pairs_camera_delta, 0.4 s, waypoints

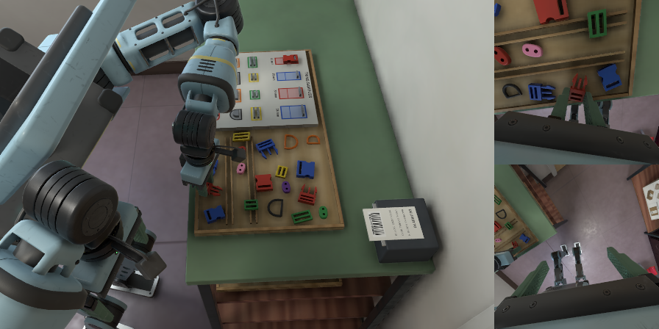R -179 158 621, 2 57 82, -27 79 -54, 110. L -98 50 1020, 2 57 82, -33 78 -54, 27. Base. Camera 907, -2 -57 -82

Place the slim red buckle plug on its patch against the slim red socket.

R: position x=+0 y=+0 z=+0 | L: position x=+23 y=-73 z=+14 rotation rx=+0.0 ry=-2.1 rz=-2.6 grip=-27 | base forward=+0 left=+0 turn_left=+0.0
